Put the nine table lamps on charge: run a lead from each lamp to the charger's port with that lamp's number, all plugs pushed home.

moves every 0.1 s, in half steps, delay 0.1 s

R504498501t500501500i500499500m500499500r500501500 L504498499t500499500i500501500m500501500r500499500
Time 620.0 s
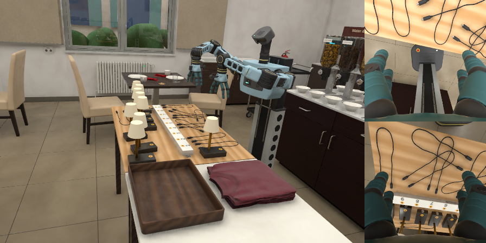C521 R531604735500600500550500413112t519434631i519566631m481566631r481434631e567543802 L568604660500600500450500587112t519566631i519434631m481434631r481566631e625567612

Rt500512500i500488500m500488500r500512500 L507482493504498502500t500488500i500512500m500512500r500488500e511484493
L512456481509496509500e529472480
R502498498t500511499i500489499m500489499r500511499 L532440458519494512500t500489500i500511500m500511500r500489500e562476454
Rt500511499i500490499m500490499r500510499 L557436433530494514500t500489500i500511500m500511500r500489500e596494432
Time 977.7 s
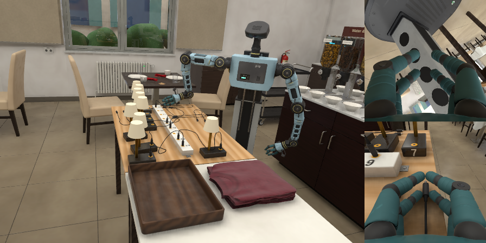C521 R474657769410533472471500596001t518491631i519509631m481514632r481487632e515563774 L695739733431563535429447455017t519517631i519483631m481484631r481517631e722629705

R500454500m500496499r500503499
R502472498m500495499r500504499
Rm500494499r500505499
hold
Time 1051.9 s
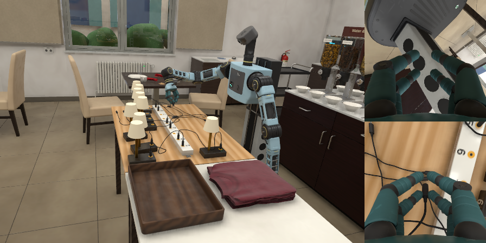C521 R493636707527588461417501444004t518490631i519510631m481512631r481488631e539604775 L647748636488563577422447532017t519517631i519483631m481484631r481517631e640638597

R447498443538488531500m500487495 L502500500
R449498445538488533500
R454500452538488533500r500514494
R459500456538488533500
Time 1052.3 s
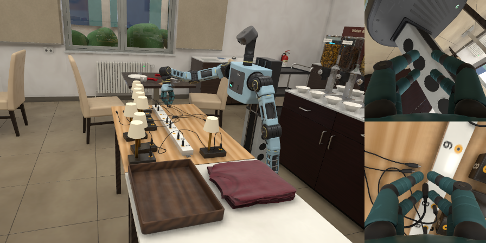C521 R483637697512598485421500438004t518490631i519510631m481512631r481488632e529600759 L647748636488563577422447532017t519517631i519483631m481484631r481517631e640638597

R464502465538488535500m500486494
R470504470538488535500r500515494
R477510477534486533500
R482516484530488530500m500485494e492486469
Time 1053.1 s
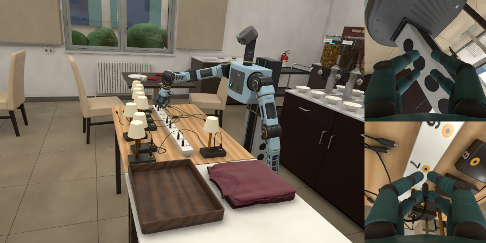C521 R475641691483597517429499429004t518490631i519510631m481512632r481488632e525596746 L647748636488563577422447532017t519517631i519483631m481484631r481517631e640638598

hold
Rm500483493r500517493
Rr500517492
hold
R502498502m500483492r500518492
hold
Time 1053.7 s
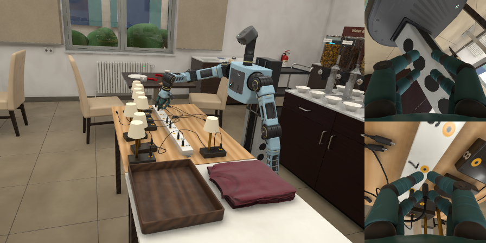C521 R474642691482597517430499429004t518490631i519510631m481512632r481488632e525596746 L647748636488563577422447532017t519517631i519483631m481484631r481517631e640638598

R501498504m500482492
hold
Rr500519491
hold
Rm500481491
hold
Rr500520491
Rr500520490
R506508497502500502500m500480491
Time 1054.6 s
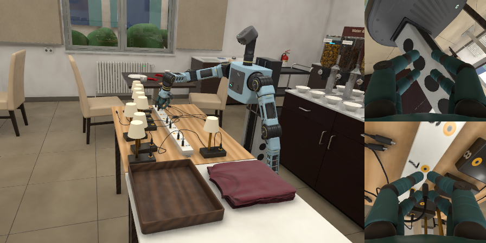C521 R474642692482597517430499429004t518490631i519510631m481511632r481489632e526596746 L647748636488563577422447532017t519517631i519483631m481484631r481517631e640638598

R516528486m500480490
R520538482504500502500r500520490
R516536486r500521490
R509524493
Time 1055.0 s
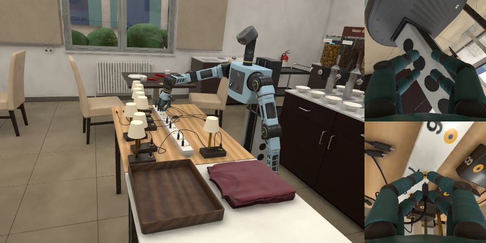C521 R477647689480596519430500429004t518490631i519510631m481511632r481489632e526598745 L647748636488563577422447532017t519517631i519483631m481484631r481517631e640638598

R504518501m500479490r500521489
R502514502
R502512502m500479489
Rr500522489
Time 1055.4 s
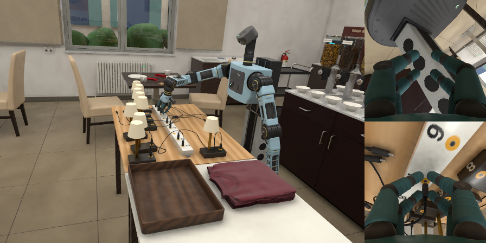C521 R477649689480596519430500429004t518490631i519510631m481511632r481489631e526600745 L647748636488563577422447532017t519517631i519483631m481484631r481517631e640638598

Rm500478489
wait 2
R502496502r500522488
R502490502r500523488
R502488502
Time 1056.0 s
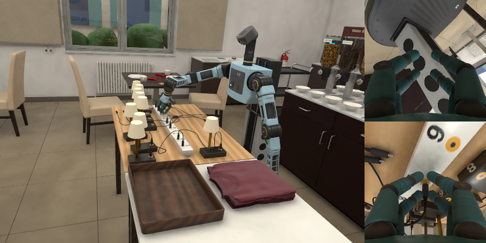C521 R477649689480596519430500429004t518490631i519510631m481511631r481489631e526600745 L647748636488563577422447532017t519517631i519483631m481484631r481517631e640638598

R502488502502500500500m500477488
hold
hold
R500498502r500524488
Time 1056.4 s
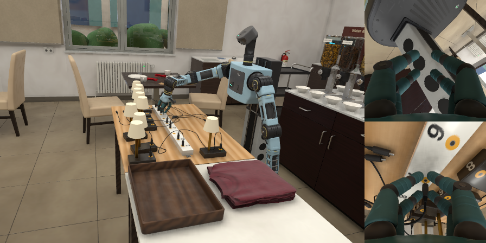C521 R477648689480596520430500429004t518490631i519510631m481511631r481489631e526599744 L647748636488563577422447532017t519517631i519483631m481484631r481517631e640638598

Rr500524487
Rm500476488
hold
Rm500476487
R502502500
R502504500r500525487
R502506500m500475487
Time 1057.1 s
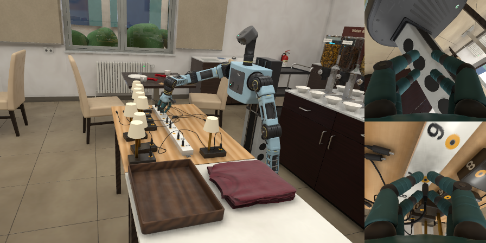C521 R477648689480596520430500429004t518490631i519510631m481511631r481489631e526599744 L647748636488563577422447532017t519517631i519483631m481484631r481517631e640638598

R502508502r500525486
R502510502
R502510502m500475486
Rr500525486
